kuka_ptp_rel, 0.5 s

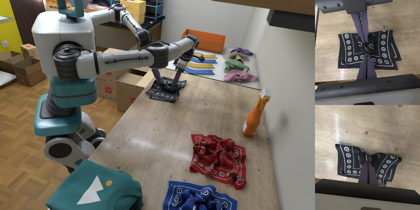R joints 93 3 -98 44 -71 90 -104, 559 -26 899, -16 11 -98, -59 -81 0, 2. L joints 99 30 -103 112 73 -62 52, 487 26 902, 36 -25 -90, -58 -81 0, 2. Torso joints 326. Base. Camera 95 -926 1466, 31 75 -58, 94 -33 9

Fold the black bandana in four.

R: PTP_REL {A1 0.22, A2 0.03, A3 0.08, A4 0.03, A5 0.08, A6 0.20, A7 0.05}
R: GRIP(25.9)
L: PTP_REL {A1 0.45, A2 -0.03, A3 -0.05, A4 0.03, A5 0.41, A6 -0.02, A7 -0.03}
L: GRIP(25.8)
